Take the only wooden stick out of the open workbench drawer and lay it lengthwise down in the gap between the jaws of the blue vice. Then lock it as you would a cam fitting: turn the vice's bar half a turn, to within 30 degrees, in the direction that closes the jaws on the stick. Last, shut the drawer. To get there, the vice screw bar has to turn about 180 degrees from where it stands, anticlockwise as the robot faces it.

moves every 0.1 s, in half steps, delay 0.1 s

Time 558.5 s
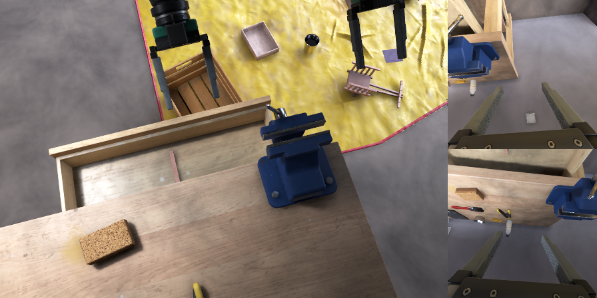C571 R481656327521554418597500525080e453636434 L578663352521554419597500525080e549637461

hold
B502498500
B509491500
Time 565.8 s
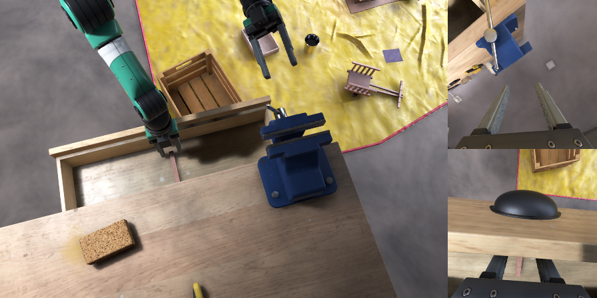C571 R455750332504599485597500525039e427646376 L526669352526500403585452523052e498640464

hold
R500502500
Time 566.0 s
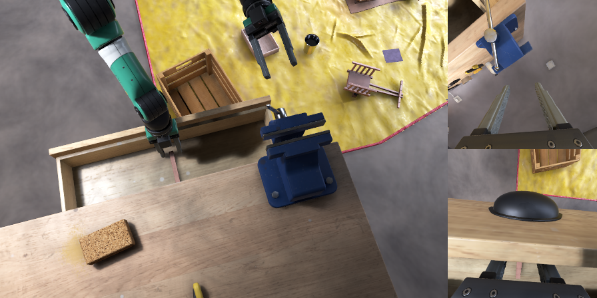C571 R455751332504599485597500525039e428646375 L526669352526500403585452523052e498640464

R499502502500500500461
hold
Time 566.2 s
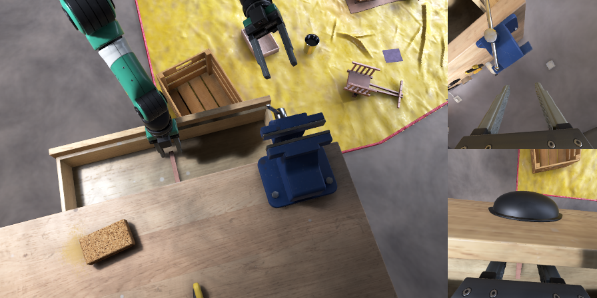C571 R455751332504599485597500525039e428646375 L526669352526500403585452523052e498640464

hold
R500500500
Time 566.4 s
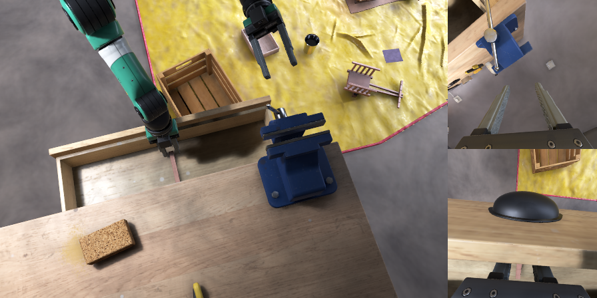C571 R455751332504599485597500525012e428646375 L526669352526500403585452523052e498640464

hold
hold
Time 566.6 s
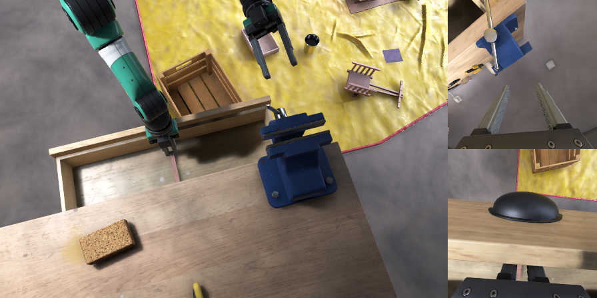C571 R455751332504599485597500525012e428646375 L526669352526500403585452523052e498640464

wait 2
R501490498
R501482498500498500500
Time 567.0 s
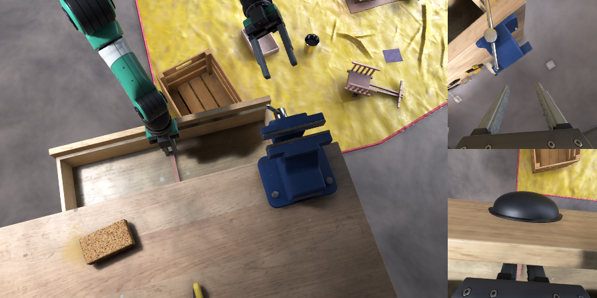C571 R455751332504599485597500525012e428646375 L526669352526500403585452523052e498640464

R501476498498486499500
R501476496496472501500
